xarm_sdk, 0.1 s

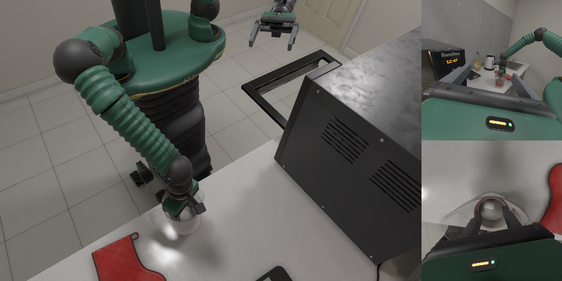R 530 -274 66, -1 -1 -100, 28 -96 0, 55. L 378 204 398, 51 -86 -7, -85 -50 -13, 110. Camera 823 -428 871, -45 40 -80, 64 76 2
right.set_servo_cartesian([530.3, -274.2, 66.2, 179.8, 0.4, 16.4])
right.set_gripper_position(424)
left.set_servo_cartesian([378.5, 204.0, 397.7, -118.4, -81.4, -121.0])
left.set_gripper_position(850)

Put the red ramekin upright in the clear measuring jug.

right.set_servo_cartesian([529.9, -274.3, 54.7, 179.7, 0.3, 16.4])
right.set_gripper_position(509)
left.set_servo_cartesian([378.1, 204.3, 397.8, -117.7, -81.4, -121.7])
